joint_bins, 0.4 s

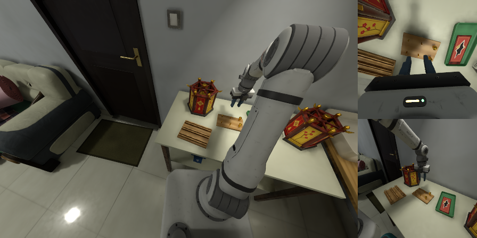R joints 20 26 103 0 51 -24, 551 -178 168, 1 0 -100, 8 -100 0, 32. Torso joints 462. Base. Camera -1 154 706, 62 3 -79, 5 -100 0

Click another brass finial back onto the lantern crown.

154 135 152 129 97 101 75 128 128 128 128
